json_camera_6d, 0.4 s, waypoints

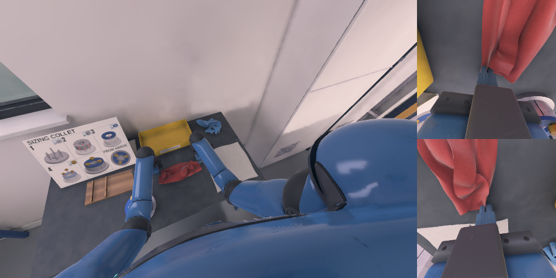R -56 135 931, 1 61 79, -38 -73 57, 2. L -295 201 883, 0 58 81, 37 75 -54, 2. Base. Camera 848, 0 -58 -81
{"right": {"position": [-0.056, 0.135, 0.931], "rotation": [-0.926, 0.306, -0.222, -0.378, -0.733, 0.566], "gripper": 0.002}, "left": {"position": [-0.295, 0.201, 0.883], "rotation": [0.928, -0.302, 0.217, 0.371, 0.753, -0.543], "gripper": 0.002}, "base": [0.000, 0.000, 0.000]}

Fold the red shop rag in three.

{"right": {"position": [-0.056, 0.134, 0.931], "rotation": [-0.927, 0.300, -0.223, -0.374, -0.732, 0.570], "gripper": 0.002}, "left": {"position": [-0.295, 0.199, 0.880], "rotation": [0.928, -0.301, 0.218, 0.372, 0.753, -0.543], "gripper": 0.000}, "base": [0.000, 0.000, 0.000]}
